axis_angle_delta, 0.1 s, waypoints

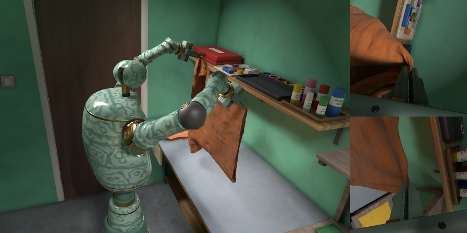R 527 -222 657, 78 15 -61, 62 -2 78, 3. L 520 277 779, 94 11 -31, 30 5 95, 4. Base. Camera -181 -1191 1107, 33 85 -42, 94 -34 5

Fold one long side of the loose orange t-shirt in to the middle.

right position: 0.0 -0.4 1.3; rotation: -0.51 -0.69 -0.51 3.0; gripper: 0.5
left position: 0.0 0.0 -0.1; rotation: 0.02 0.00 -1.00 1.2; gripper: 0.5
base: 0.0 0.0 0.0
